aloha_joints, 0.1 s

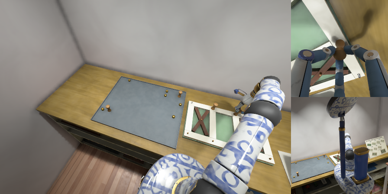R joints 24 69 -3 39 3 73 33, 642 -274 82, -1 1 -100, 51 -86 -1, 20, tips 0 -17 146, 16 10 146, -16 9 145. Torso joints 574. Base. Camera 12 176 773, 60 21 -78, 33 -94 0
[0.424, 1.208, -0.053, 0.682, 0.055, 1.267, 0.570, 0.14, 0.000, -0.017, 0.146, 0.016, 0.010, 0.146, -0.016, 0.009, 0.145, 0.574, 0.000, 0.000, 0.000]

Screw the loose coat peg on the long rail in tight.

[0.423, 1.212, -0.058, 0.673, 0.060, 1.272, 0.602, 0.14, 0.000, 0.011, 0.128, -0.022, -0.009, 0.116, 0.016, -0.011, 0.119, 0.574, 0.000, 0.000, 0.000]
